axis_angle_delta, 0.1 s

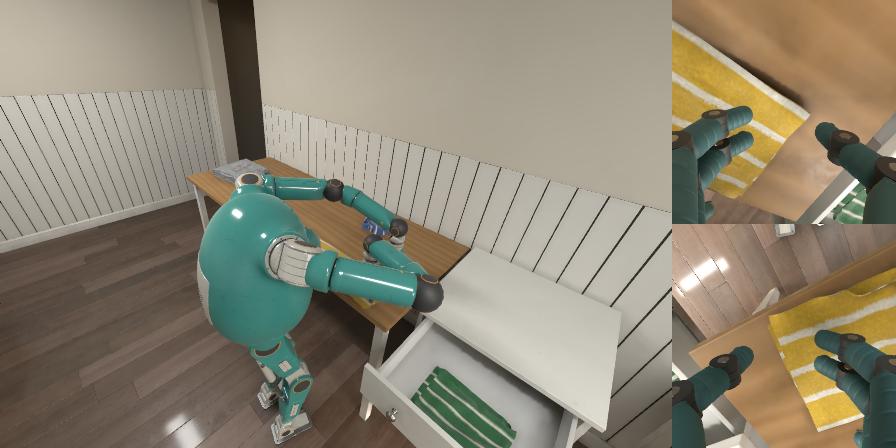R 332 -157 868, 1 -1 -100, 16 99 -1, 49, tips 0 -34 146, 12 32 147, -12 33 147. L 480 -116 872, 1 -1 -100, 67 -75 1, 50, tips 0 34 145, 12 -33 147, -12 -33 147. Base. Camera -202 -765 1666, 45 73 -52, 87 -50 5

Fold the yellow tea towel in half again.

right position: 0.0 0.4 -0.9; rotation: 1.00 0.06 0.00 0.6; gripper: 4.9; thumb: 0.0 -0.1 0.0; index: 0.0 0.0 0.0; middle: 0.0 0.0 0.0
left position: -0.1 0.0 -0.9; rotation: 0.43 0.90 -0.02 0.5; gripper: 4.9; thumb: 0.0 -0.1 0.0; index: 0.0 0.0 0.0; middle: 0.0 0.0 0.0
base: 0.0 0.0 0.0
